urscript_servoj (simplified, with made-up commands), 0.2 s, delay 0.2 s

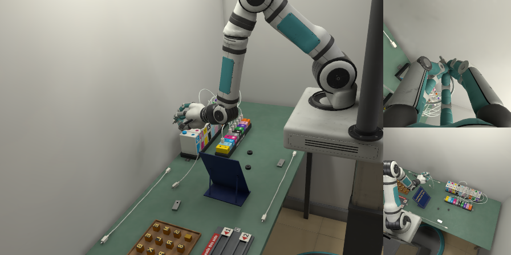R joints -21 36 133 38 -62 50, 619 71 1119, 92 -23 -33, -2 -85 53, 5, tips 0 -10 141, 12 -5 149, 9 7 143, -8 7 143, -11 -4 149. Torso joints 866. Base. Camera -82 1171 1775, 45 -76 -48, -88 -46 -10
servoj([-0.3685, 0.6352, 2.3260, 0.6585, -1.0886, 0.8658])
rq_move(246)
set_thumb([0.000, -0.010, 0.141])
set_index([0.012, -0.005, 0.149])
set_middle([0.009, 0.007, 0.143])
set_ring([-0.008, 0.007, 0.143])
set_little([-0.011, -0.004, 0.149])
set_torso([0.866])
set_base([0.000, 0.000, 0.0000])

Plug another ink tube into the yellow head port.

servoj([-0.2843, 0.6628, 2.4056, 0.4717, -1.0798, 0.7042])
rq_move(255)
set_thumb([0.000, -0.006, 0.139])
set_index([-0.012, 0.004, 0.132])
set_middle([0.000, -0.001, 0.136])
set_ring([0.001, -0.001, 0.136])
set_little([0.014, 0.005, 0.131])
set_base([0.000, 0.000, 0.0001])
